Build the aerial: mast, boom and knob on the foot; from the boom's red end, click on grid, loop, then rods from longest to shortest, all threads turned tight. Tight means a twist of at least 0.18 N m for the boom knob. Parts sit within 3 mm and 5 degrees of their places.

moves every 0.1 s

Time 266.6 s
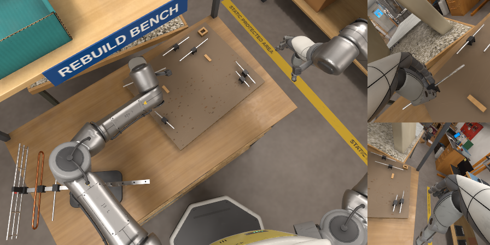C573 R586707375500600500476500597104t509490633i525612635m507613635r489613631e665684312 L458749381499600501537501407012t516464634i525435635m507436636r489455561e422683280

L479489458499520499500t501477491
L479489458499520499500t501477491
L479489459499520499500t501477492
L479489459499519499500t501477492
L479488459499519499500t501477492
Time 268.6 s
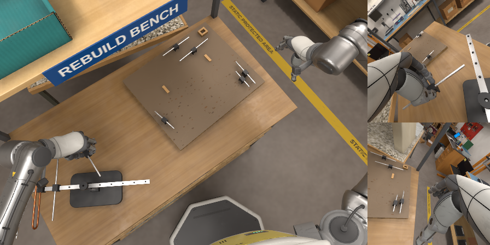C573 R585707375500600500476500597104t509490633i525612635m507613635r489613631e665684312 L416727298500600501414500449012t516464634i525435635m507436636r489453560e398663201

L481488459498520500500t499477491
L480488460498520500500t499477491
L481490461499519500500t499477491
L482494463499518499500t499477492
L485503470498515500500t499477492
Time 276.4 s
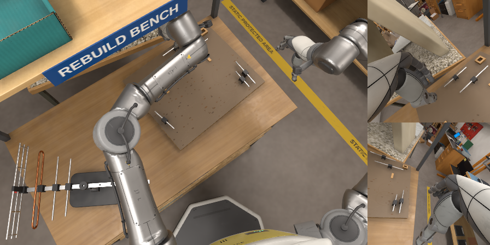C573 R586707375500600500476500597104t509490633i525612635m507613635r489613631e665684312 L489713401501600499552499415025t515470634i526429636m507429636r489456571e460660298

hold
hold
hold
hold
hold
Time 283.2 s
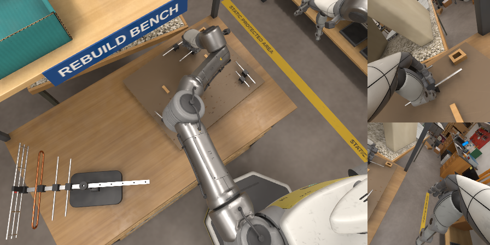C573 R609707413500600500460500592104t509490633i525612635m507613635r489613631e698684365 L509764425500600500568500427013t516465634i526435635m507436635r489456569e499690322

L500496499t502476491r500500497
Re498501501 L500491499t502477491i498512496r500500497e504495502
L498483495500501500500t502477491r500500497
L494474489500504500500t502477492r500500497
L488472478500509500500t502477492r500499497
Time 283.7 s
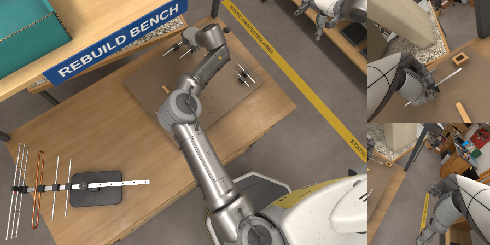C573 R609707413500600500460500592104t509490633i525612635m507613635r489613631e698684365 L508756422500600500565500424012t516464634i526435635m507435635r489456565e496685320

L481477465500514500500t502477492r500499497
L476483456500518500500t502477492r500499497e450479461
L475487452500520499500t502477492e451481456
L475488451499520499500t502477492r500499498
L475489451499520499500t501477492
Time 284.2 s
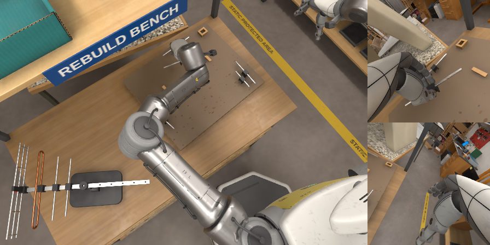C573 R609707413500600500460500592104t509490633i525612635m507613635r489613631e698683365 L496748400499600501537501407012t516464634i526435635m507435635r489454561e471673299

L474489452499520499500t501477491r500499499
L474489451499520499500t501477491
L474489451499520499500t501477491e476484450
L474489451499521499500t501477492
L475488452499521499500t501477492
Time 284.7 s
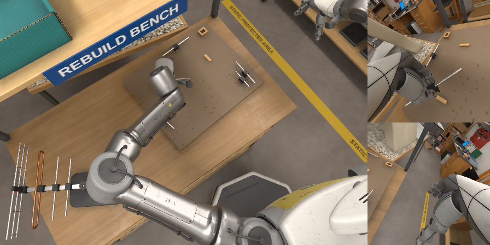C573 R608707413500600500460500592104t509490633i525612635m507613635r489613631e698684365 L484744378499600501506501400012t516464634i526435635m507435635r489454560e455667271

L475489452499520499500t501477492
L474489452499520500500t501477492
L474489452499520500500t501477491
L475488452499520499500t501477491
L475489452499520499500t501477491
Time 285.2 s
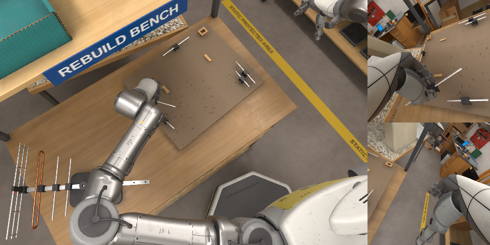C573 R608707413500600500460500592104t509490633i525612635m507613635r489613631e698684365 L470738351500600501467501406012t516464634i526435635m507435635r489454560e451661245

L475488453499520500500t501477492
L475488452499520500500t500477492
L476488452499521499500t500477492
L476488452498521499500t500477492
L475488453498521500500t500477491
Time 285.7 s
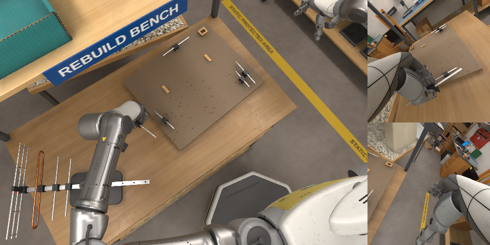C573 R608707413500600500460500592104t509490633i525612635m507613635r489613631e698684365 L457732326499600501436500424012t516464634i526435635m507435635r489454560e450663225

L475488453499520500500t500477491
L475488452499520499500t500477491
L475488452499520499500t500477492
L475489452498521500500t500477492
L475488453498521500500t500477492
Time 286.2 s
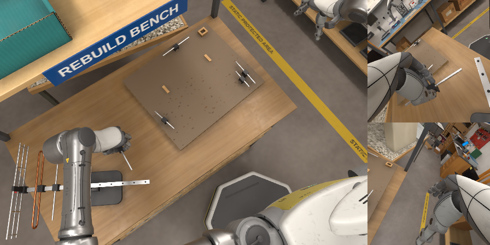C573 R608707413500600500460500592104t509490633i525612635m507613635r489613631e698684365 L444726301499600501413500452012t516464634i526435635m507435635r489454560e452663214

L475488453498520500500t500477491
L475489453499520500500t500477491
L476491453499520500500t500477491
L478494456499519500500t500477492
L482503464498515500500t500478492
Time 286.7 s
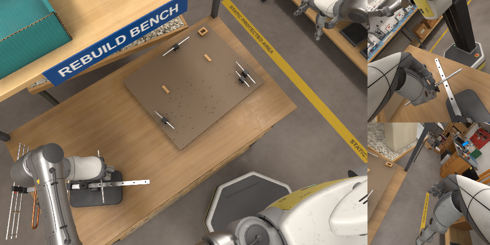C573 R608707413500600500460500592104t509490633i525612635m507613635r489613631e698684365 L431723278500600502401500484012t516464634i526435635m507435635r489454560e454663207

L488515476498510500500t499478492
L493520487499506500500t499477492
L497518494t499477492
L500511498t499477491
L502504499499500501500t499477491
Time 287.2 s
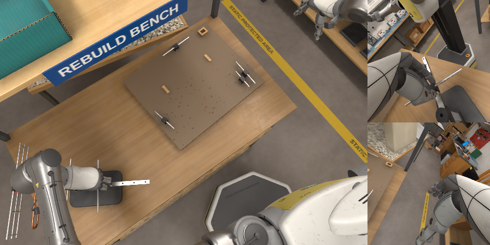C573 R608707413500600500460500592104t509490633i525612635m507613635r489613631e698684365 L428731273500600501400500491012t516464634i526435635m507435635r489454560e454664208

Lt499477491
Lt499477492
Lt499478492
Lt499478492
L501499500t499477491
L502498501t499477491
L503498501t499477492
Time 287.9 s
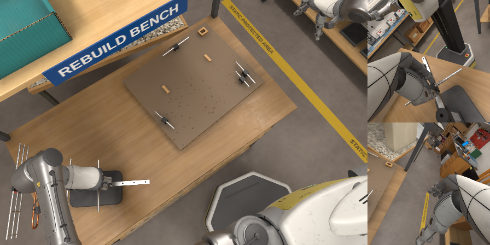C573 R608707413500600500460500592104t509490633i525612635m507613635r489613631e698684365 L429731274500600500400500491012t516464634i526435635m507435635r489454560e453664208

Lt499478492
Lt498478492
Lt498477491
Lt498477491
L499499500501501501500t498478492
L497500501501503503500t498478492
L498502501t498478492
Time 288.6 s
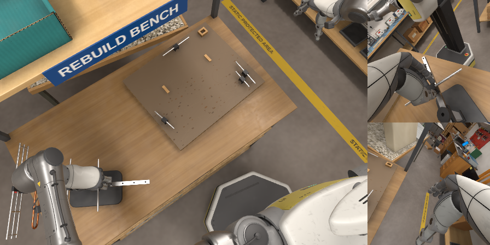C573 R608707413500600500460500592104t509490633i525612635m507613635r489613631e698684365 L428731274498600501400498493012t516464634i526435635m507435635r489454560e453664208

L500504500t498478492
L501505499t498478492
L501505499t498478492
L502506499t498478492
L502506499t498478492
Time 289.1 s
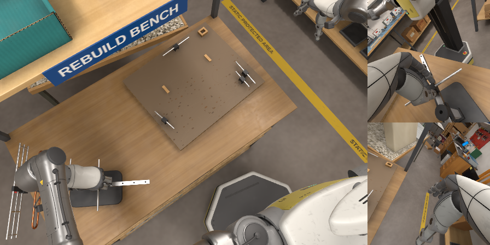C573 R608707413500600500460500592104t509490633i525612635m507613635r489613631e698684365 L428734274497600501400497494012t516464634i526435635m507435635r489454560e453665209

L501506499t498478492
L501507500t498478492
L501507500t497478491
L501509500t497477492
Lt497477492i498511496
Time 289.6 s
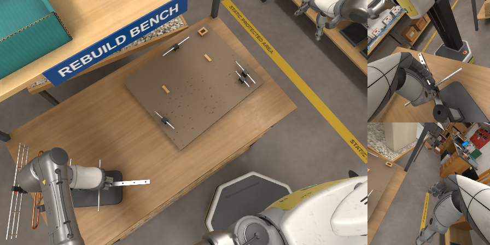C573 R609707413500600500460500592104t509490633i525612635m507613635r489613631e698684365 L428736274497600501400497493012t516465634i526436635m507436635r489454560e453665209

Lt497477491m500509496
L500503499t502476491m499510496
L500499499t502476491m499510496
L500496499t502476491
L501494499t502476491
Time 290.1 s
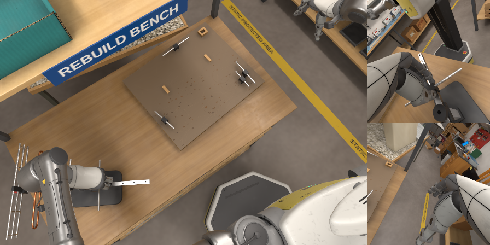C573 R608707413500600500460500592104t509490633i525612635m507613635r489613631e697684365 L428736274497600501400497494012t516465634i526436635m506436635r489454560e453665209

L501494499t502476491i498511496
Lt502476492
Lt502476492
L502495499t502476492
Lt502481494i498509497m500509496
L502497499t501493498i499504499m500504499
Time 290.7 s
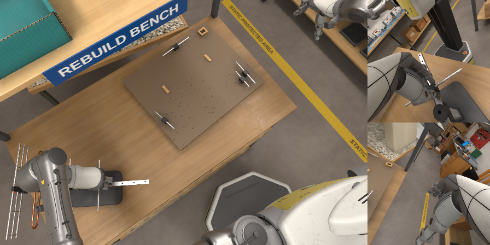C573 R608707413500600500460500592104t509490633i525612635m507613635r489613631e698684365 L428735274497600501400497494013t516465634i525436635m507436635r489454560e453665209

L502499499t500500499i501500500m499500500
Lt500501500i500499500m500499500
L501498500
L501492500t500500499i500499500m500499500
L501484500t500502499i500498499m500497499
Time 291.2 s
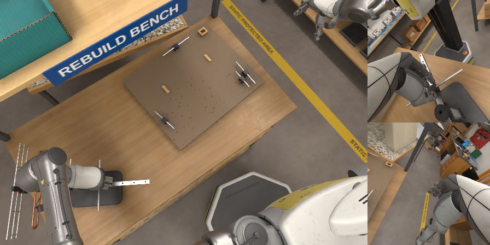C573 R608707413500600500460500592104t509490633i525612635m507613635r489613631e698684365 L428734274497600501400497493016t516467634i526434635m506434636r489454560e453665209

L503477504500498500500t499504500i500496500m500495500r500501503
L506474511500495500500t499503500i500496500r500501506
L511481522500491500500r500501506
L515492533500486500500i500498500r500501506
L518502542500483500500i500499500r500501505
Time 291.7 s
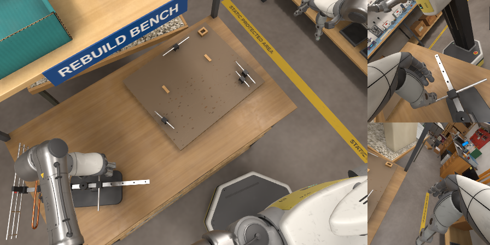C573 R608707413500600500460500592104t509490633i525612635m507613635r489613631e698684365 L432725283497600500402497481024t515470634i526430635m507429635r489455567e453664210

L519506546500481500500r500501504
L520508547501480500500
L520508546501480500500
L520509546501480500500e496500520
L521509547502480500500
